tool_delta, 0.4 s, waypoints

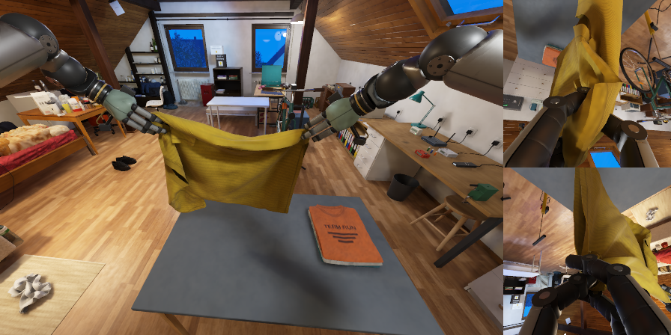R 182 224 504, -53 71 47, -67 -1 -74, 0, tips 0 4 140, 23 -15 138, 0 19 150, -23 -11 139. L -296 214 531, 65 71 26, -37 -1 93, 0, tips 0 2 141, 23 14 139, 0 -13 150, -23 13 140. Base. Head 3 35. Camera 863, 0 58 82, 100 0 0

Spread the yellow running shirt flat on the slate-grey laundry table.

R499500500500500500500t500518486i500500500m500471488r500499499 L500500500500500500500t500479486i500500500m500529486r500502498 E500500
